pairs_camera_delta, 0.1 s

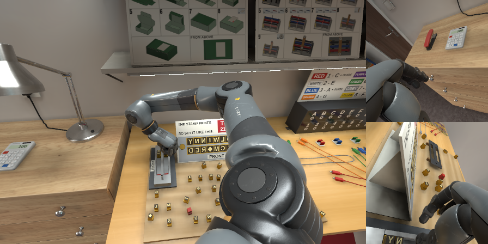R -61 129 714, 0 79 61, 96 18 -23, 6, tips 16 31 123, 25 62 124, 6 44 67, -13 42 59. L -534 199 253, 0 79 61, 78 38 -50, 96, tips 17 13 122, 29 -106 123, 6 -107 125, -18 -107 121. Base. Head -51 38. Camera 1495, 0 -79 -61

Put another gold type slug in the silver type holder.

R: position x=+31 y=+22 z=-33 rotation rx=+0.0 ry=-2.8 rz=-2.1 grip=+1 thumb thumb_x=+0 thumb_y=-1 thumb_z=+0 index index_x=+0 index_y=-1 index_z=+0 middle middle_x=+0 middle_y=+0 middle_z=+6 ring ring_x=+0 ring_y=-1 ring_z=+5 | L: position x=+1 y=+0 z=+0 | base forward=+0 left=+0 turn_left=+0.0 | head pan=+0.2 tilt=+0.0
